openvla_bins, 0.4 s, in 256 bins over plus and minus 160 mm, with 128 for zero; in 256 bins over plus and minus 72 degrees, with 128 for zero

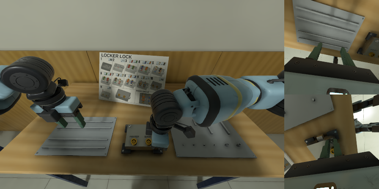R 58 191 379, 0 76 65, -12 64 -76, 13. L -261 112 359, 0 77 64, 100 0 0, 60. Base. Head 0 40. Camera 442, 0 -77 -64

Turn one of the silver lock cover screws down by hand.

128 129 129 128 128 128 0 128 128 128 128 128 128 139 128 128 128 128 128
